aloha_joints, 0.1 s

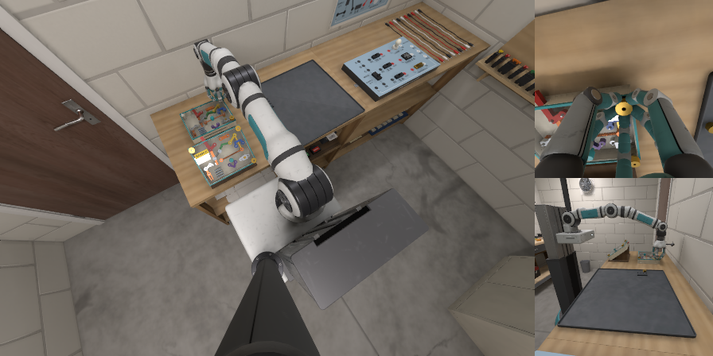R joints 1 75 37 0 68 153, 802 -11 58, -1 0 -100, -90 -44 0, 20, tips 0 -19 146, 17 -6 146, 10 14 146, -9 14 146, -17 -5 146. Torso joints 765. Base. Camera -7 158 825, 31 -19 -93, -51 -86 0
[0.016, 1.304, 0.652, 0.003, 1.189, 2.664, 0.12, 0.000, -0.019, 0.146, 0.017, -0.006, 0.146, 0.010, 0.014, 0.146, -0.009, 0.014, 0.146, -0.017, -0.005, 0.146, 0.765, 0.000, 0.000, 0.000]

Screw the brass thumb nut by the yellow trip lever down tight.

[0.014, 1.294, 0.668, -0.002, 1.176, 2.900, 0.03, 0.000, -0.017, 0.144, 0.014, -0.003, 0.144, 0.009, 0.012, 0.145, -0.007, 0.011, 0.145, -0.014, -0.004, 0.144, 0.765, 0.000, 0.000, 0.000]
